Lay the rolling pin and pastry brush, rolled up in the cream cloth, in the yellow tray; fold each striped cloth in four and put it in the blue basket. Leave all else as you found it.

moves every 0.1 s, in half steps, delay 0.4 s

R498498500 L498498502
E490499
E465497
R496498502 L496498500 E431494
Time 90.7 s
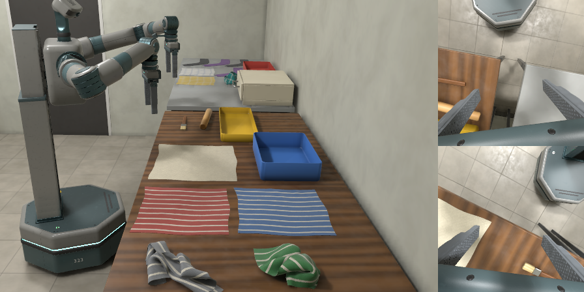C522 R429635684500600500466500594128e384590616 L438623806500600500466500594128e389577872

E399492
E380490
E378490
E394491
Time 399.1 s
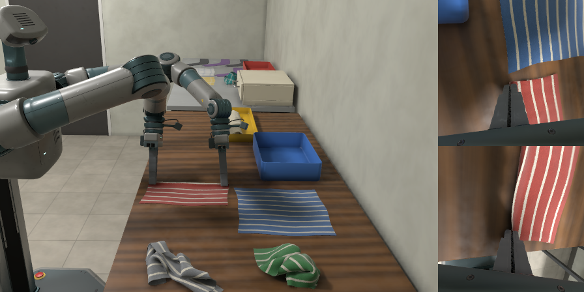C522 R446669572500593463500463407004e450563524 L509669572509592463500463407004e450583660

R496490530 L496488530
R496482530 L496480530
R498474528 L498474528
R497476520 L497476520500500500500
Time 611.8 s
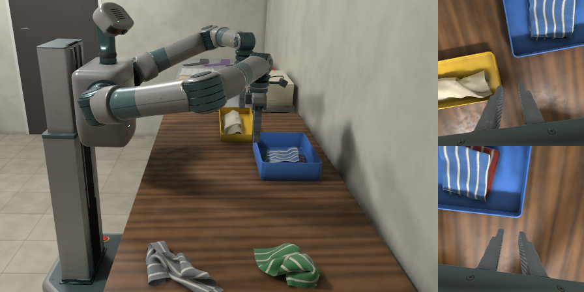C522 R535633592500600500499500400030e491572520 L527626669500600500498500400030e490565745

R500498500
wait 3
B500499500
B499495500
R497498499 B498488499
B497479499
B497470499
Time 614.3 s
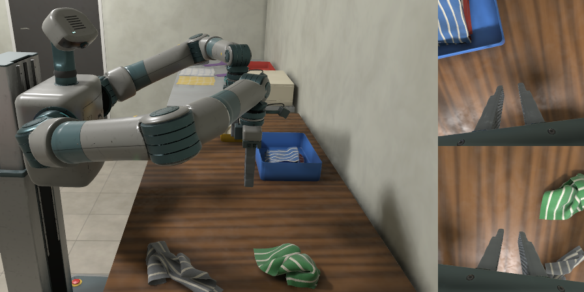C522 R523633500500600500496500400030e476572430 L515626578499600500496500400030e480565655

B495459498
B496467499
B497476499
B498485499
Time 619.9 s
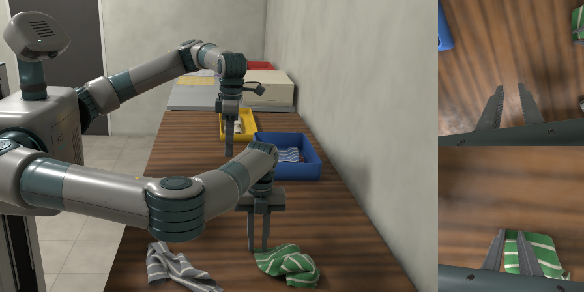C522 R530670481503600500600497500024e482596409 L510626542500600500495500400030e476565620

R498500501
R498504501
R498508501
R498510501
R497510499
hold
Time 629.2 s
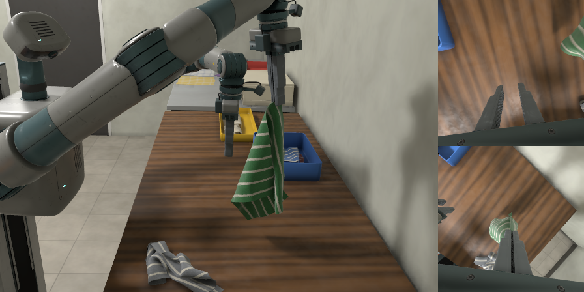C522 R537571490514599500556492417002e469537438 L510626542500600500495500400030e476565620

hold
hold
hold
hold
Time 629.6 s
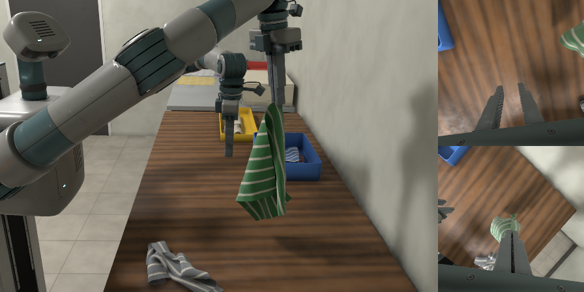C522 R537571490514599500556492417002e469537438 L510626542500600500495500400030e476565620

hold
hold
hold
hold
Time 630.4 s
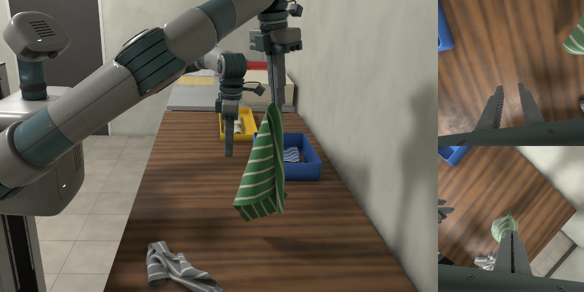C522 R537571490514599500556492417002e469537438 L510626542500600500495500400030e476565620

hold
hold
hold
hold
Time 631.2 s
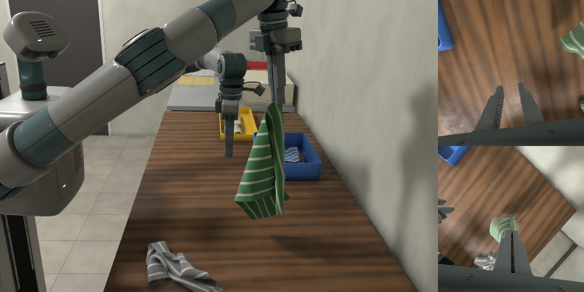C522 R537571490514599500556492417002e469537438 L510626542500600500495500400030e476565620

hold
hold
hold
hold
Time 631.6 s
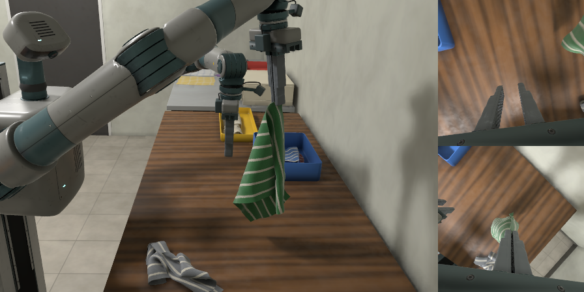C522 R537571490514599500556492417002e469537438 L510626542500600500495500400030e476565620

R495498504500492500500 L496498506
R493498511498484501500 L492498513
R488498521496472499500 L488498525
R487498530494462500500 L486498532500498500500
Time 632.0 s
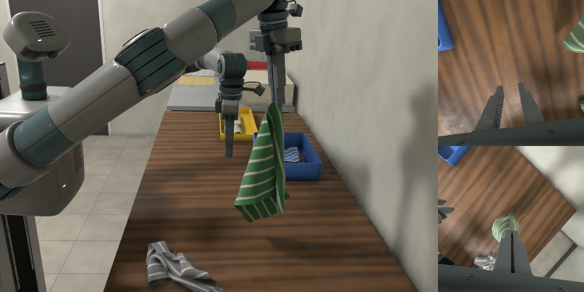C522 R537571490514599500556492417002e469537438 L510626542500600500495500400030e476565620

R485496535493456498500 L483498538
R485496535493454498500 L482498540
R487498534493454498500 L482498540
R486498532494452500500 L482496540502498499500
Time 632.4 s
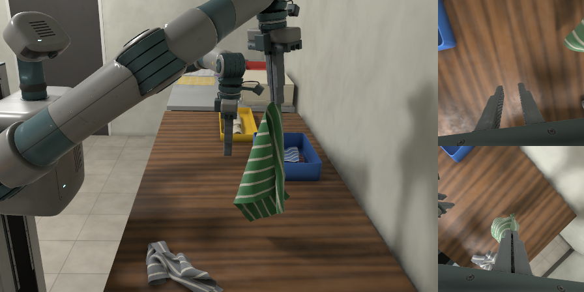C522 R536571492514599500566491425002e469537439 L509626546500600500495500400030e475565623

R486498532494452500500 L484496539
R486496532494452500500 L484496539
R487496534493454498500 L483498538500498500500
R485496535493454498500 L483498538
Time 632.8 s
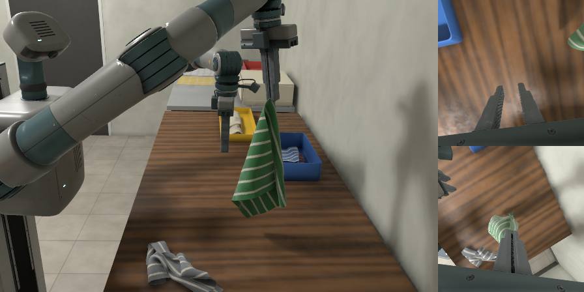C522 R535570499514599500583488446002e469537443 L507626552500600500496500400030e471566629

R485498535493454498500e497494529 L483498538
R484498533494452500500e491488529 L483498538500498500500
R486496532494452500500 L483498538
R485496531494452500500 L485498537
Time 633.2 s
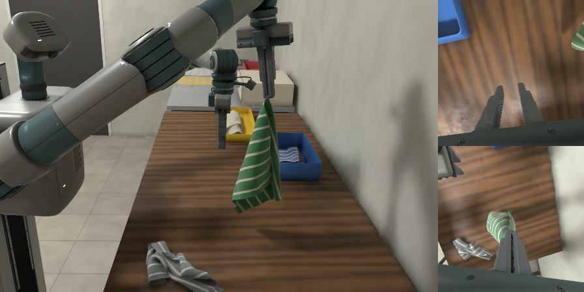C522 R533570504515599499594486470002e470537447 L504626559500600500497500400030e467567635

R487498530493454498500 L487500534
R487500530493454498500 L490500533
R488502527493454498500 L493502530
R487502528493452498500 L497502529
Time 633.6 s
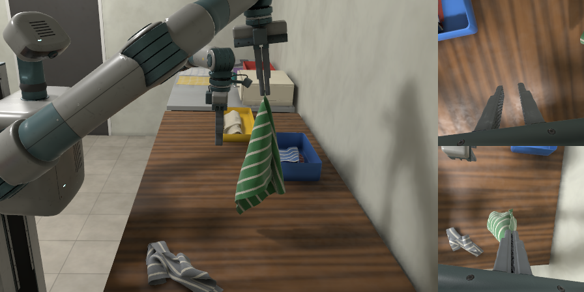C522 R531570510515599500599485498002e469535451 L502626566500600500498500400030e463569640

R486502526493452498500 L498502526e484502516
R488502525493454498500 L498502526e484504516
R490504525492454501500 L498502526
R488504525492454501500 L498502526
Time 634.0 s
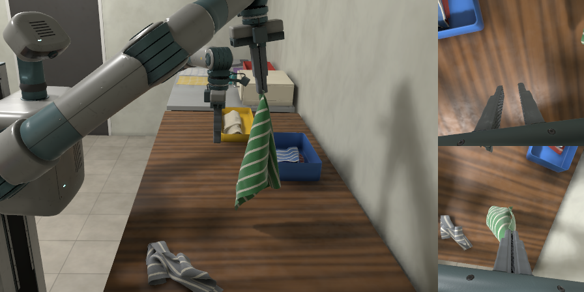C522 R529570516516599499596485524002e469536454 L501626571500600500498500400030e460570644

R488504527491454499500 L498504526
R488504525493454498500 L499504528
R487502524493454498500 L497504527
R487502524494454500500 L496502525
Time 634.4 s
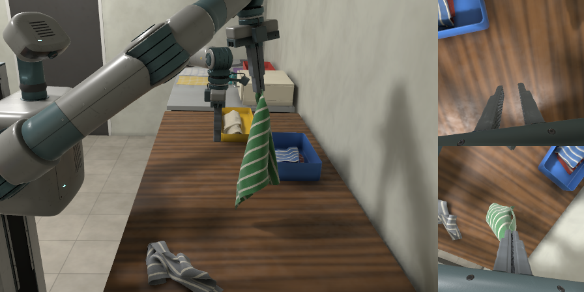C522 R528571520516599499586486549002e469537458 L501627576500600500498500400030e457571647

R488502521494460500500 L497502522
R491502518496468499500 L498500518
R493500511497480499500
L499498503
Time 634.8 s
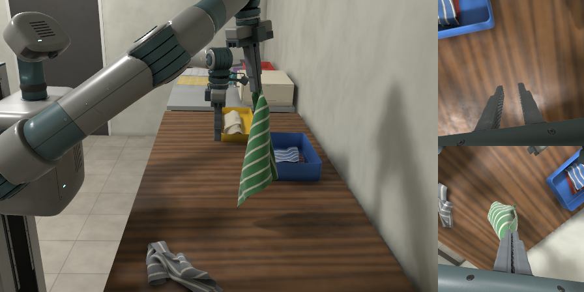C522 R526572525517599499570488571002e470538460 L501628580500600500498500400030e455573650

hold
R497498497500498500500 L497498499
hold
hold
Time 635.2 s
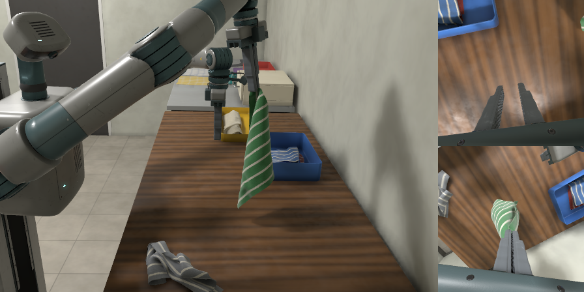C522 R526572528517599500559490580002e470538462 L501628583500600500498500400030e453573651

hold
hold
hold
hold
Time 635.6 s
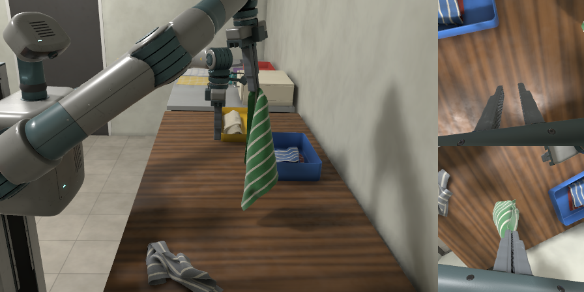C522 R526572528517599500558490581002e470538462 L501628583500600500498500400030e453574651

hold
hold
hold
hold
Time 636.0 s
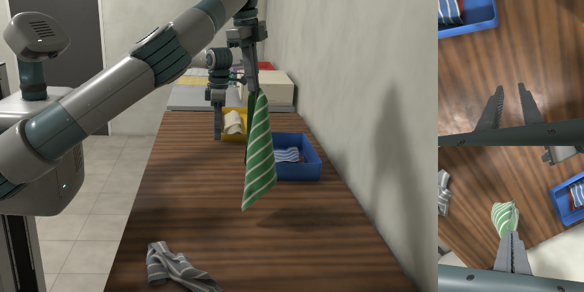C522 R526572528517599500558490581002e470538462 L501628583500600500498500400030e453574651

hold
hold
hold
hold
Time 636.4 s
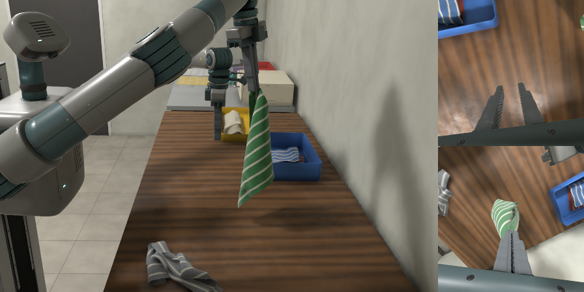C522 R526572528517599500558490581002e470538462 L501628583500600500498500400030e453574651

hold
hold
hold
hold
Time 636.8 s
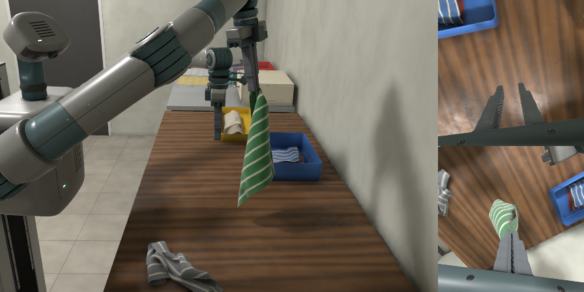C522 R526572528517599500558490581002e470538462 L501628583500600500498500400030e453574651

hold
hold
hold
hold
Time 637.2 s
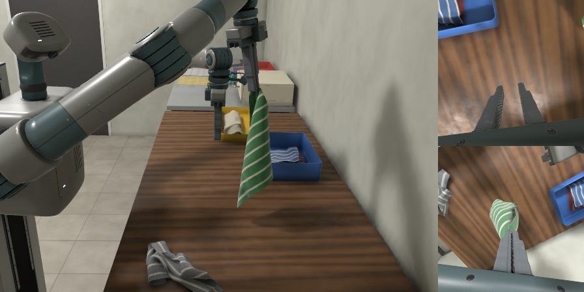C522 R526572528517599500558490581002e470538462 L501628583500600500498500400030e453574651

hold
hold
hold
hold
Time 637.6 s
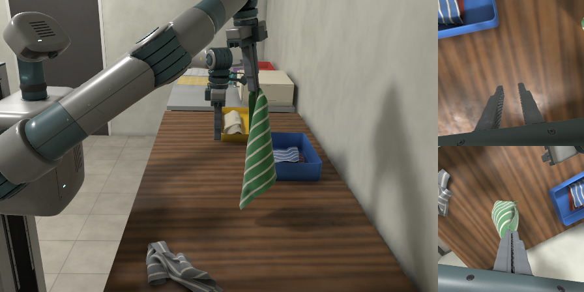C522 R526572528517599500558490581002e470538462 L501628583500600500498500400030e453574651

hold
hold
hold
hold
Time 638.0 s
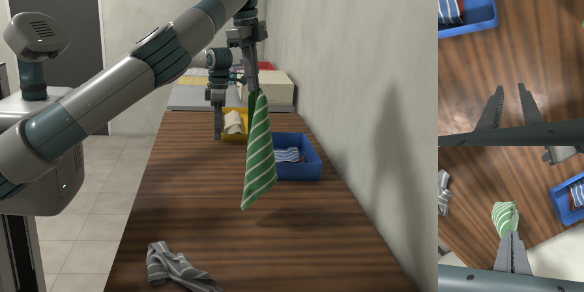C522 R526572528517599500558490581002e470538462 L501628583500600500498500400030e453574651

hold
hold
hold
hold
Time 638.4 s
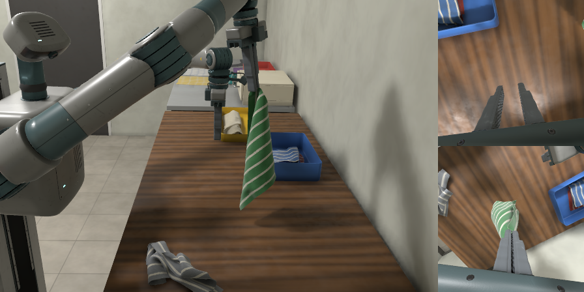C522 R526572528517599500558490581002e470538462 L501628583500600500498500400030e453574651

hold
hold
hold
hold
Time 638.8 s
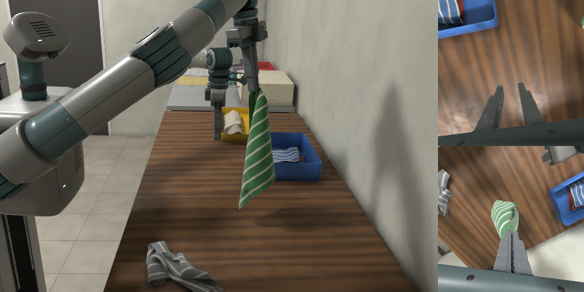C522 R526572528517599500558490581002e470538462 L501628583500600500498500400030e453574651

hold
hold
hold
hold
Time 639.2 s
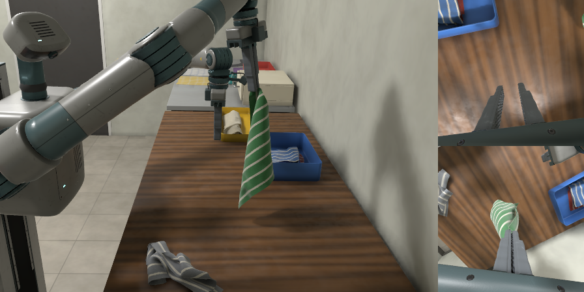C522 R526572528517599500558490581002e470538462 L501628583500600500498500400030e453574651

R497512492
R497528486
R499548473501500502500 L499496496500502500500
R499560460501502504500 L499496492500506500500
R500562447505502507500 L499498490499512498500
R501558436506504506500e522532418 L498498488499518498500
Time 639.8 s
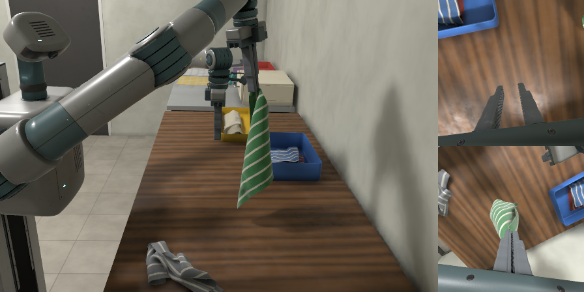C522 R525574527517599500558490581002e471539461 L501628583500600500498500400030e453574651

R501552430508504506500e518532413 L499498485500522500500
R500548428508504506500e512530413 L500498483500524500500
R501550430508504506500e511536418 L501498478502526499500
R503550429508506506500 L504500475502528499500
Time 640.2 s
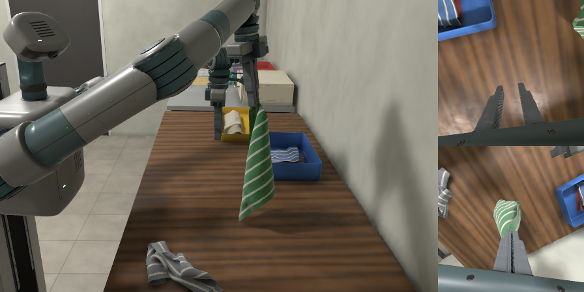C522 R526584520515599501559490580002e474544449 L502628582500600500492500400030e454574651

R502552432506506504500 L507500472500530500500
R502552432506506504500 L510502469500532500500
R502554432506506504500 L512502466500532500500
R502554432508506506500 L512504466500532500500
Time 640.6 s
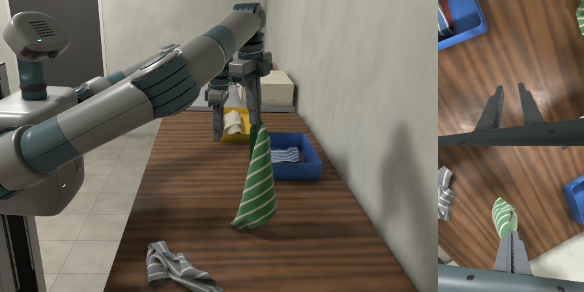C522 R526592508512599506562488578002e476549434 L502628579500600500478500402030e456573649

R502554432508508506500 L512502466500532500500
R502554434508508506500 L511502464499534498500
R502554434506508504500 L512502466499534498500e525500474
R502554434506506504500 L512502466500534500500e526498472
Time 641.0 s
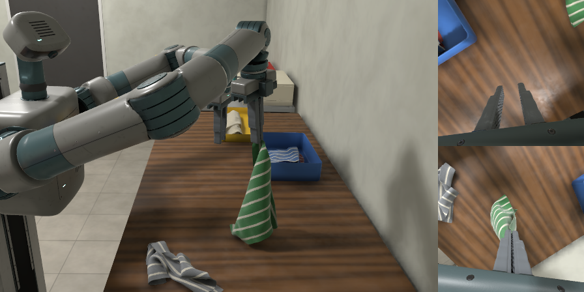C522 R527602497510599509565487575002e476555422 L504629574500600500461500408030e460574646

R502554434508506504500 L513502466500532500500e527498469
R502554432508506504500 L513502464500532500500e527500469
R500554434508508506500 L512504462500532500500
R500554434508508506500 L513504459500534500500
